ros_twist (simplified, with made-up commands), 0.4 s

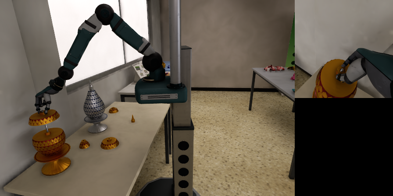R 633 213 345, 8 37 -93, 99 -14 2, 14, tips 15 26 124, 15 65 126, 6 45 63. Base. Camera -9 1052 677, 10 -94 -31, -99 -8 -6

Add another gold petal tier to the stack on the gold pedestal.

twist: {linear: {x: 0.000, y: 0.000, z: -0.135}, angular: {x: 0.00, y: 0.00, z: 0.00}}
gripper: {position: 0.000}
thumb: {thumb_x: 0.000, thumb_y: -0.009, thumb_z: 0.002}
index: {index_x: -0.001, index_y: 0.007, index_z: 0.003}
middle: {middle_x: 0.000, middle_y: 0.000, middle_z: 0.000}
cmd_vel: {linear: {x: 0.000, y: 0.000}, angular: {z: 0.000}}
